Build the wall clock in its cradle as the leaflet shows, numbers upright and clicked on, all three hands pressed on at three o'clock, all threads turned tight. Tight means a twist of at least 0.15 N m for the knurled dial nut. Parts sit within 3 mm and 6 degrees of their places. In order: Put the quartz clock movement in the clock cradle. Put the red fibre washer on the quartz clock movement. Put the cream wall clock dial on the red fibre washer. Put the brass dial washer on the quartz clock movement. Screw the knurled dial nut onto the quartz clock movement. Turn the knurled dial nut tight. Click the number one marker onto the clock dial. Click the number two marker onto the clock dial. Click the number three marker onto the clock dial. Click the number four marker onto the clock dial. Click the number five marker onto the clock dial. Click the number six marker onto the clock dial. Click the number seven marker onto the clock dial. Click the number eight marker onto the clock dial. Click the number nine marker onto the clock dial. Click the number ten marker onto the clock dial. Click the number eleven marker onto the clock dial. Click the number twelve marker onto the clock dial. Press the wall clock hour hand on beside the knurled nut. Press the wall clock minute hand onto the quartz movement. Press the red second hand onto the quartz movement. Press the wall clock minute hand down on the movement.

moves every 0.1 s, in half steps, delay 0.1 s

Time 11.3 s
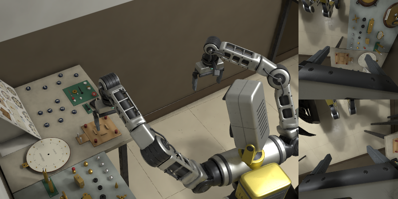C545 R565797566500600500409500459110e631762543 L468791501500600500409500459110e509765449

hold
B502500500
B507500501
B515500501
B524500502
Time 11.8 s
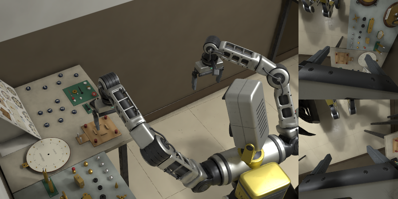C545 R565797568500600500409500459110e630762544 L467790502500600500409500459110e509765450

B531500502
B538500503
B544500504
B550500504
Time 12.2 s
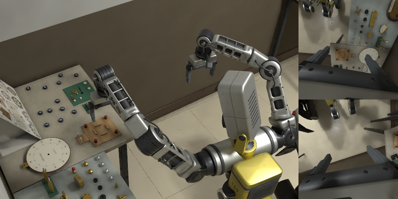C545 R558797580500600500409500458110e625762556 L461790514500600500409500458110e504765461

B555500504
B560501505
B565501506
B568500506
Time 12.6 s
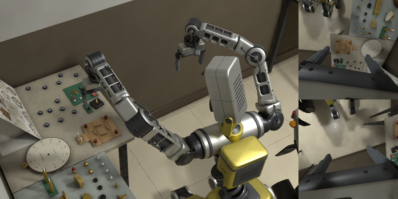C545 R545797605500600500410500456110e611762583 L449790537500600500410500456110e491765487

B570500506
B572500506
B573501506
B573501506
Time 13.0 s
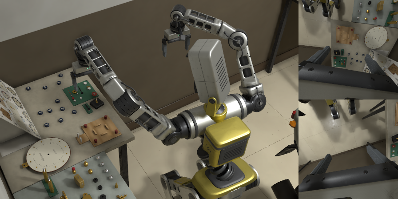C545 R531797628500600500411500455110e600762604 L437791559500600500411500455110e482765506

B572500506
B570500505
B567500505
B564500505
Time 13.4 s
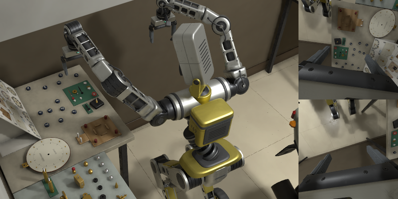C545 R516798655500600500411500454110e585762632 L422791584500600500411500454110e468765532

B561500505
B556501505
B551501505
B545500504
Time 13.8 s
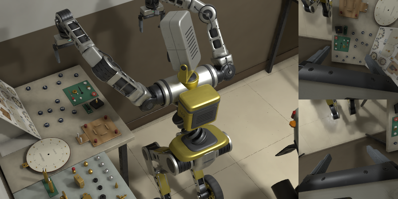C545 R502798677500600500412500452110e571762656 L410791604500600500412500452110e456765554

B538500503
B531500502
B524500502
B516500501
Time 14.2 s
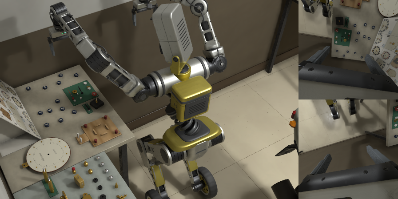C545 R494798690500600500413500451110e562762671 L402791617500600500413500451110e448765567

B508500501
B502500502
B500500506
B500500511
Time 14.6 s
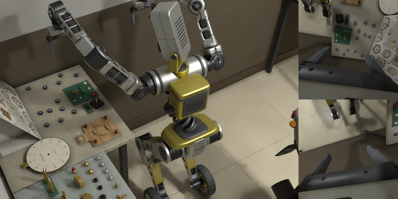C545 R492797692500600500413500451110e560762675 L401791619500600500413500451110e446765571

B500500518
B500500525
L499500498 B501500531
L499500498 B501500537
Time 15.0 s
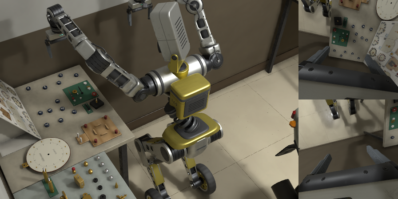C545 R487797689500600500416500446110e556762675 L400790610500600500416500446110e448765566

R498500501 B500500543
R499500498 B500500548
L501500497 B500500553
B500500558
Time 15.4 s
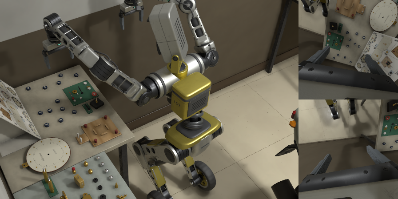C545 R475798680500600500425500434110e544762677 L401791588500600500425500434110e456765551

B500500563
R499500498 B500500567
B500500571
L499500498 B500500575
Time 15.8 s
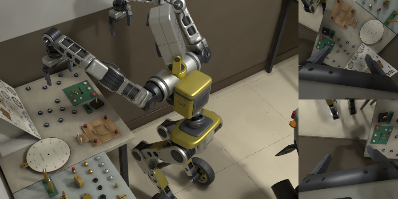C545 R463798667500600500438500422110e534762676 L406791564500600500438500422110e465765539

B500500578
B500500580
B500500582
B500500584
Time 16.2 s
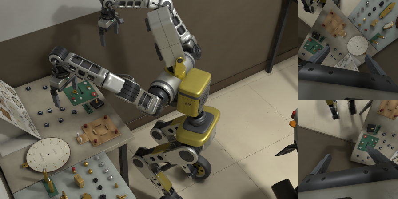C545 R451798647500600500457500410110e518762672 L419791533500600500457500410110e482765523

B500500586
B500500586
B500500587
B500500587
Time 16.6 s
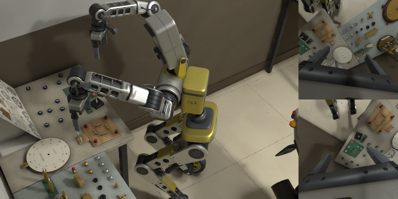C545 R442798619500600500485500401110e498762661 L445791501500600500485500401110e510765508

B500500586
B500500584
B500500583
B500500582
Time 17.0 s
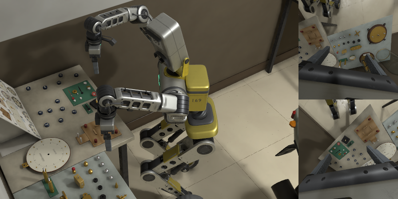C545 R442798596500600500507500400110e488762652 L470791482500600500507500400110e529765504

B500500579
B500500576
B500500572
B500500569
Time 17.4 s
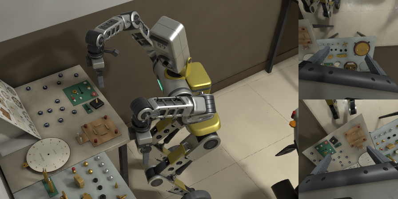C545 R447798573500600500530500405110e478762637 L500791469500600500530500405110e554765503

B500500565
B500500560
L498500501 B500500555
B500500550
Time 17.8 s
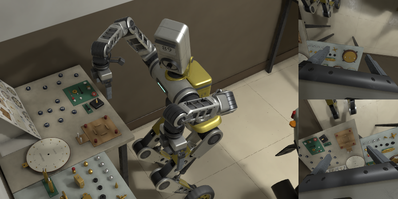C545 R455798554500600500549500413110e472762621 L529791463500600500549500413110e577765509

B500500545
B500500540
R498500501 B500500534
B500500527
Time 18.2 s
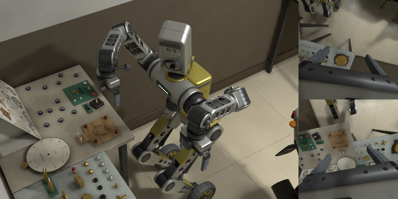C545 R461798545500600500559500419110e471762614 L545791462500600500559500419110e586765513

L498500501 B500500521
B500500515
R499500503 L498500501 B500500509
hold
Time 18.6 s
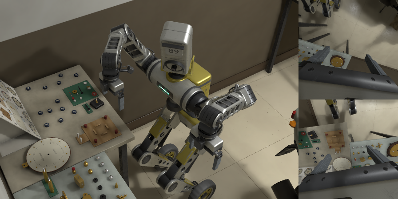C545 R465798540500600500563500423110e470762610 L553791463500600500563500423110e592765516

hold
hold
hold
R494508513500500500460
R487518530
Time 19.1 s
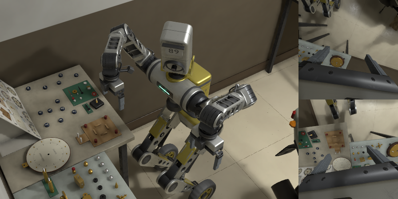C545 R465798540500600500563500423110e470762610 L553791463500600500563500423110e592765516

R474532555500498500500
R465544577500496500500e445500586
R459554592500496500500e426516599
R456560595500496500500e428528600
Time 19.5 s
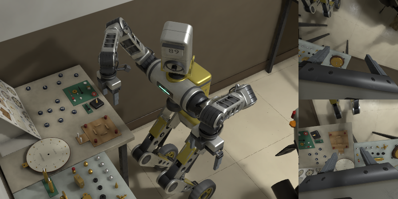C545 R460804551500600500565500424070e463761622 L553791463500600500563500423110e592765516

R455562598500496500500e432540599
R457564597502496499500e442548598
R457566597502496499500
R458570594502496499500e455564591
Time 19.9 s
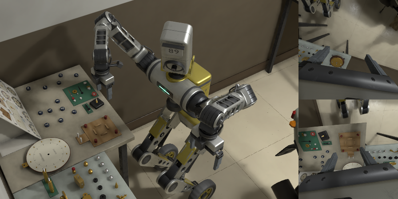C545 R449819574500600500567500426070e446771649 L553791463500600500563500423110e592765516

R459572592e460572589
R458576590500496500500e472572587
R461580585e477584584
R465586579502496499500e481592576
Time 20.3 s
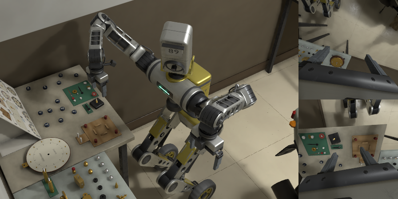C545 R440835593500600499569499428070e439788668 L553790463500600500563500423110e592765516

R471592565e491582562
R478590547501496502500e496570546
R487570525e494554527
R495546510
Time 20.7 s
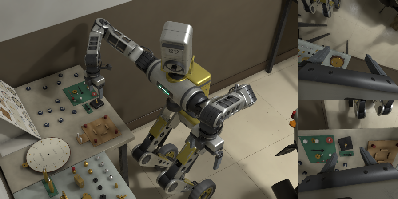C545 R434852605500600500571500429070e437801677 L553791463500600500563500423110e592765516

R501522502
R500508500
hold
hold
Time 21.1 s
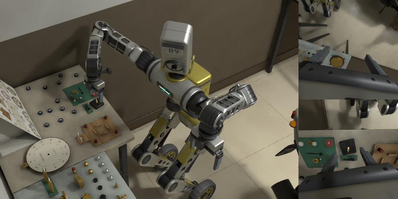C545 R434858606499600500571500430070e437805679 L553791463500600500563500423110e593765516

R500510500
R500520500
R501534502
R500540500
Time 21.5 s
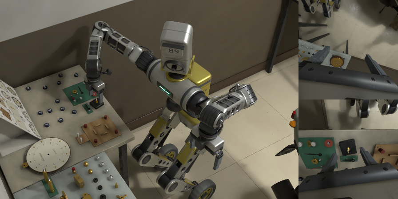C545 R434861607499600500571500429070e436806679 L553791463500600500563500423110e593765516

R500536500
R500526500e496518499
R501514502499502498500
R500504500500502500460
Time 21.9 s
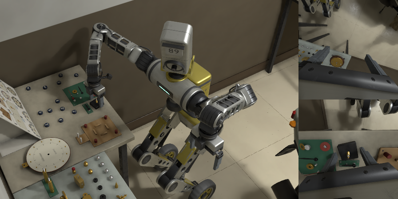C545 R434868607500600500571500429070e436809679 L553791463500600500563500423110e593765516

R500500500500500500460
R500500500500500500460
R500500500500500500490
R500496500500500500490
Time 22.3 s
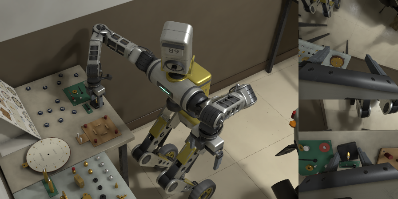C545 R434868607500600500570500429055e436810679 L553791463500600500563500423110e593765516

R500482500500500500490
R501464496500502500500
R506438475500506500500
R512422447500510500500
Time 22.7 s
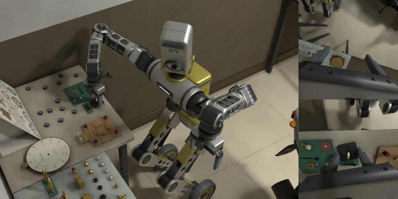C545 R434863606500600500570500428055e435807677 L553791463500600500563500423110e593765516

R517434414500512500500e481428413
R522460389500514500500e481428388
R526482377500514500500e484442372
R528498375499512498500e490460370
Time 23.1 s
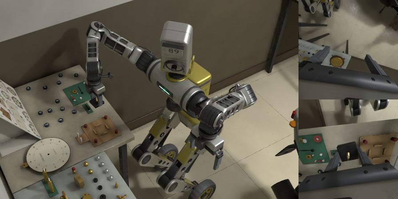C545 R437852590500600500564500423055e432795662 L553791463500600500563500423110e593765516

R527514379499512498500e498476374
R522526391498512501500
R514534430498508501500
R505536471498504501500
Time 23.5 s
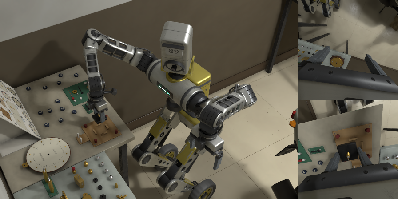C545 R443853565500600501556501417055e432789635 L553791463500600500563500423110e592765516

R500524494
hold
hold
hold
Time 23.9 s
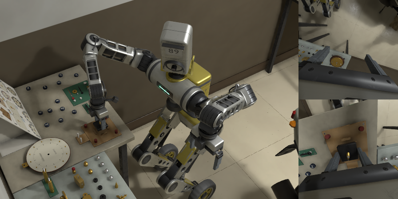C545 R444858561500600500555500416055e431791630 L553791463500600500563500423110e592765516

hold
hold
R501510502496502489500
R503518501495502479500
R500520500495502479500
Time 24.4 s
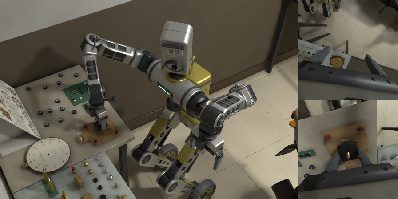C545 R444860561505600499554496416055e431792631 L553791463500600500563500423110e592765516

R500518500497500486500
R498516501
R494512502499500498500
R494510502501500502500
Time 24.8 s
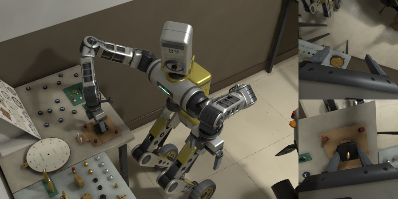C545 R444864561514599497553490416055e428798633 L553791463500600500563500423110e592765516

R494510500502500506500
R498510501502500512500
R500508500504500518500
R502508499504500518500e511478482
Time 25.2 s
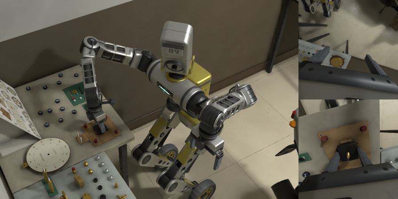C545 R444865561508600498554494416055e428797633 L553791463500600500563500423110e593765516

R502508499503500514500
hold
R500500500501500502500
R500500500
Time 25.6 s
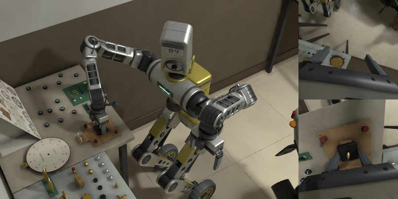C545 R444866561500600500554500416055e430794630 L553791463500600500563500423110e593765516

hold
R502500499500500500511
hold
hold
hold
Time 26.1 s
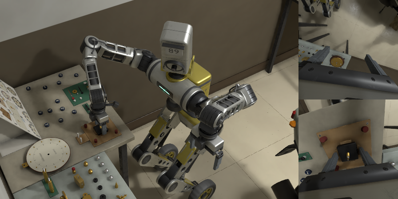C545 R444866561500600500554500416066e430794630 L553791463500600500563500423110e593765516

R500498500
R500484500
R498468501
R497454505
R497446516500502500500
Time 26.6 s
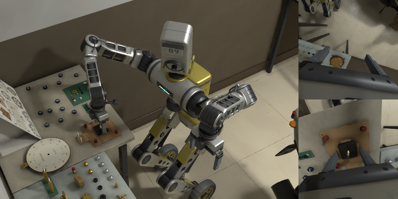C545 R444862561500600500554500416066e430793630 L553791463500600500563500423110e593765516

R488456553500504500500
R480472591500506500472e501498597
R473486615500508500500e504510619
R471494622502508499500e510524625
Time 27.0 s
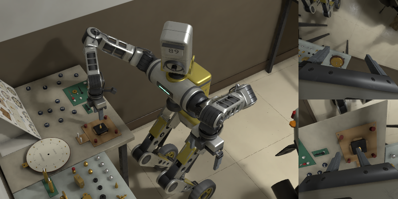C545 R441854575500600499551500414038e431791643 L553791463500600500563500423110e593765516

R471500622502508499500
R471502622502508499500
R472504623502508499500
R472510623503508501500
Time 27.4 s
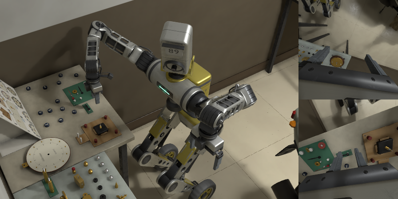C545 R434854604500600499545499411038e436803676 L553791463500600500563500423110e592765516

R474528612503508501500
R479544594502506499500
R486546558502504499500
R493540523
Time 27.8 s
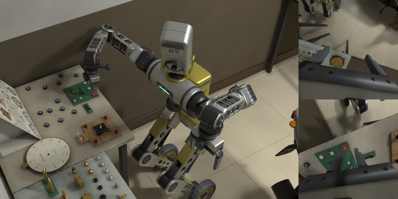C545 R429860622501600499541499409038e443817690 L553791463500600500563500423110e592765516

R499524503
R500508500
hold
hold
R499500498498514507500
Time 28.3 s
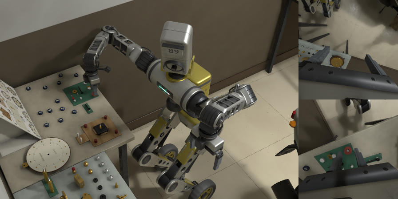C545 R429864623500600500541500409038e445821692 L553791463500600500563500423110e592765516

R499502496494526513500
R501502496494536519500
R499502496495542523500
R499502498496546525500
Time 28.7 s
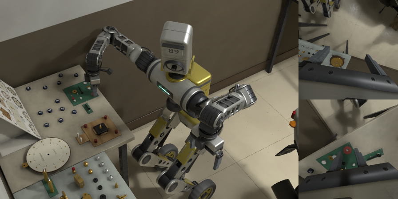C545 R429864623492600498525500403038e446823694 L553791463500600500563500423110e592765516

R500502500498548526500
R500502500501548527500
R498504501503546527500
R497504503506546523500e474458467
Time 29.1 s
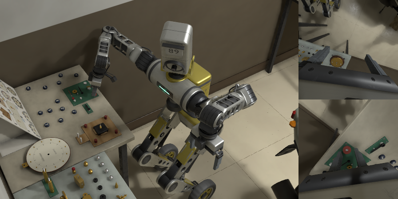C545 R429865622472596503491500400038e445821693 L553791463500600500563500423110e592765516

R495504504508546523500
R495504504507542521500
R499510504508534516500
R499516503505520509500
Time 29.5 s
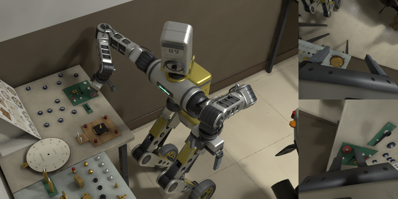C545 R428866623460590518459500409038e439812684 L553791463500600500563500423110e592765516

R498518501501508504500
R500514500
R502506499500500500462
hold
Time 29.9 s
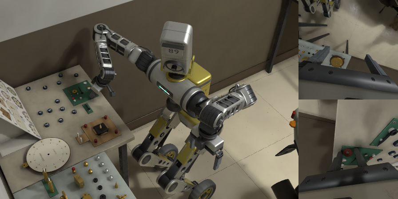C545 R428869623458587524451500413038e436810680 L553791463500600500563500423110e592765516

hold
hold
R500498500
R501484502499500498500
R503466497497500497500
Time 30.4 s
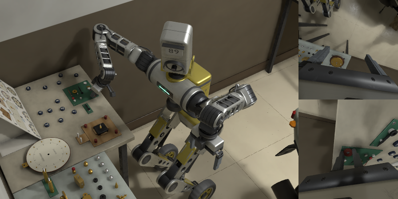C545 R428869623458587524451500413025e436810680 L553791463500600500563500423110e592765516

R510444473493500492500
R515432444490500484500
R523444410489500479500e483430432
R527468385488500477500e477430406
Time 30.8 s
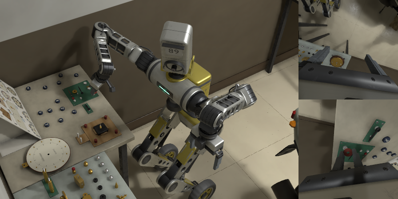C545 R430856615465592519451500413025e435801673 L553791463500600500563500423110e592765516

R529488374486500477500e478446396
R530500370485500475500e479466395
R532504369485498475500e485480398
R531504372485498475500e489492398
